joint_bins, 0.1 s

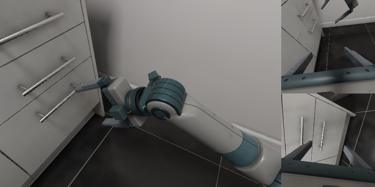R joints 48 4 -46 89 31 -64 100, 750 145 262, 58 58 -57, -40 -41 -82, 128. L joints -3 52 13 134 -115 73 -6, 523 357 278, 64 -38 -66, -57 -82 -8, 128. Torso joints 217. Camera 395 130 672, 65 -25 -72, -31 -95 4

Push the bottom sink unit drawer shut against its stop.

done
